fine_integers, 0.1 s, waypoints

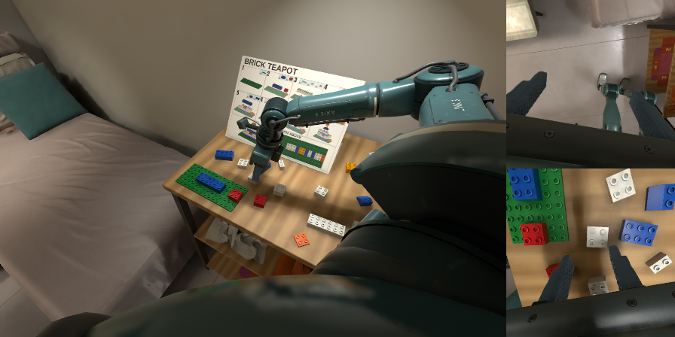R 432 -350 65, 15 9 -98, 49 -87 0, 48. L 452 363 297, 0 0 -100, 0 -100 0, 110. Base. Head -39 46. Camera 92 -51 546, 54 -44 -72, -63 -78 0
43224,-34963,6456,-29838,-7822,-2651,4765,45219,36262,29712,31407,7,-12,11000,0,0,0,-6803,8050

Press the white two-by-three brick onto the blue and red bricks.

38100,-41093,6524,-29634,-8763,-2194,4765,45212,36242,29646,31414,7,-5,11000,-3,2,-1,-6778,8049
